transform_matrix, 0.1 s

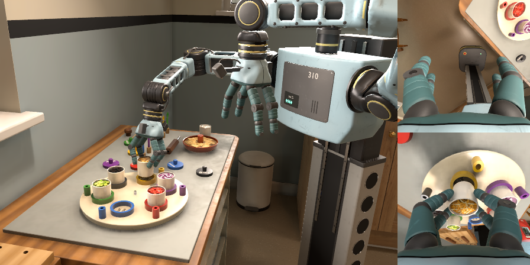R 516 -246 100, 23 15 -96, -56 83 0, 33, tips 19 -24 130, 19 25 131, -19 27 131, -19 -26 131. L 411 140 335, 0 0 -100, 0 -100 0, 112, tips 19 66 131, 19 -66 131, -19 -66 131, -19 66 131. Base. Camera 854 746 561, -44 -83 -33, -89 46 2
right matrix: -0.795 -0.562 0.229 0.516 -0.541 0.827 0.154 -0.246 -0.276 -0.002 -0.961 0.100; gripper: 0.033; thumb: 0.019 -0.024 0.130; index: 0.019 0.025 0.131; middle: -0.019 0.027 0.131; ring: -0.019 -0.026 0.131
left matrix: 1.000 0.000 -0.002 0.411 0.000 -1.000 0.002 0.140 -0.002 -0.002 -1.000 0.335; gripper: 0.112; thumb: 0.019 0.066 0.131; index: 0.019 -0.066 0.131; middle: -0.019 -0.066 0.131; ring: -0.019 0.066 0.131
base: 0.000 0.000 0.000

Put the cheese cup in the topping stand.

right matrix: -0.797 -0.562 0.221 0.514 -0.542 0.827 0.149 -0.247 -0.267 -0.001 -0.964 0.098; gripper: 0.018; thumb: 0.019 -0.016 0.128; index: 0.019 0.009 0.126; middle: -0.019 0.012 0.127; ring: -0.019 -0.010 0.126
left matrix: 1.000 0.000 -0.003 0.411 0.000 -1.000 0.001 0.140 -0.003 -0.001 -1.000 0.335
